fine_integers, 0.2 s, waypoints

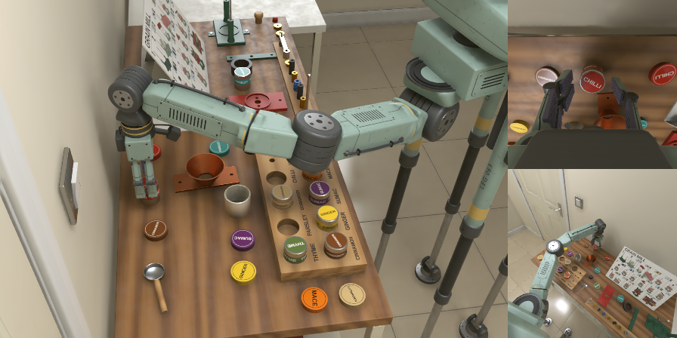R 861 -121 917, 0 0 -100, -26 -96 0, 64. Base. Camera 999 794 1817, -29 -66 -70, -92 39 1
86065,-12062,91675,31114,-4178,34,6442,0,0,0

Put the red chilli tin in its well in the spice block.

86064,-12062,90075,31114,-4170,42,6445,-3,2,0
